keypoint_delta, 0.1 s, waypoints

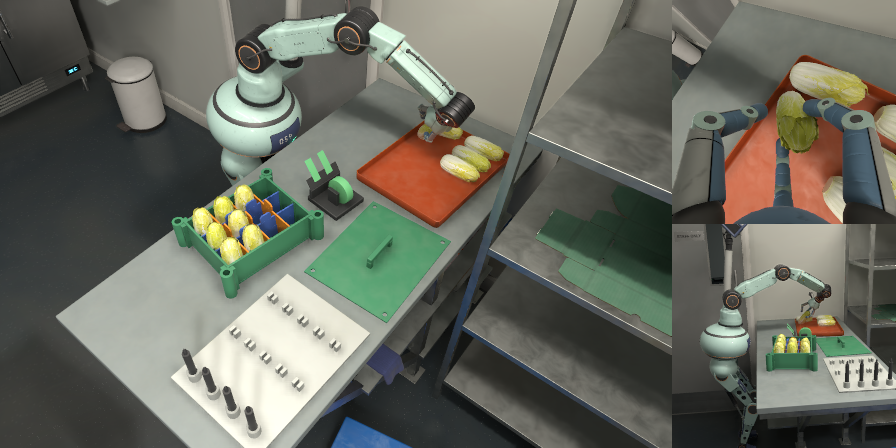R 309 1046 1387, -11 71 70, 71 55 -44, 50, tips 0 -30 145, 30 15 146, -32 16 146. Base. Camera 1152, 0 74 67, 100 -1 0

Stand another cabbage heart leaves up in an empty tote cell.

R497492508513519486492498496t500503500i491497498m510496498 B500500500
